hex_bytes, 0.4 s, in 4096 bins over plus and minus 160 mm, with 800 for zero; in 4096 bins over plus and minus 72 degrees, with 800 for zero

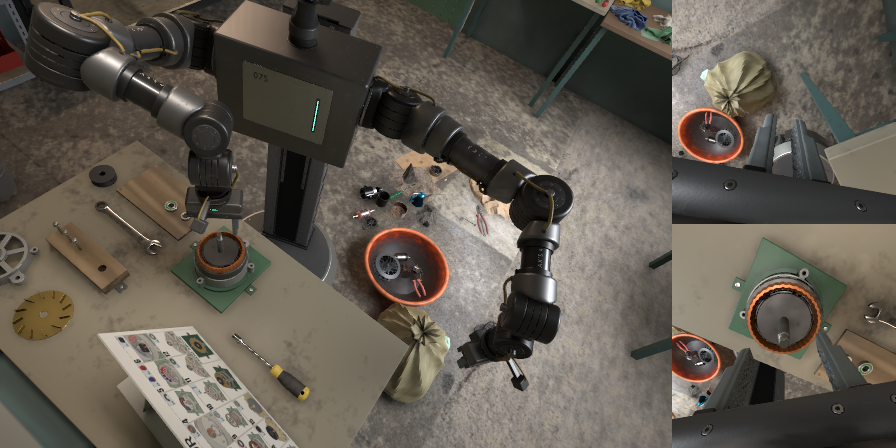R -128 776 490, 0 100 0, -100 0 -7, 64. L 494 898 254, -1 100 0, -97 -1 -26, 17. Base. Camera 973, 15 81 56, 98 -18 0

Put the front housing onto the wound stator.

7F79F07158007F8897749800800800800800800D97800800800
